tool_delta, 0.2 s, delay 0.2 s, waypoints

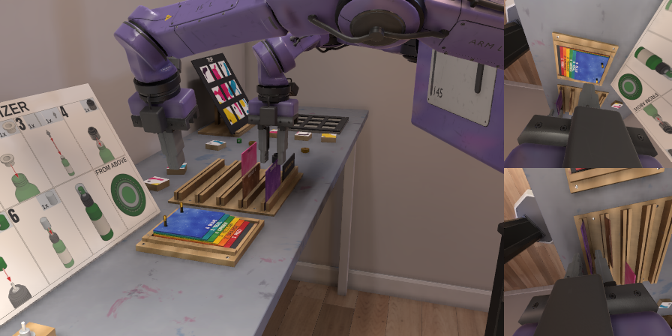R 42 306 984, 0 100 0, -95 0 32, 27. L -130 245 777, 10 96 28, -95 0 32, 0. Base. Camera 1273, 0 32 95, 100 1 0

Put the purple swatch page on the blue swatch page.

R500499520 L500500500500501500500 B500500500
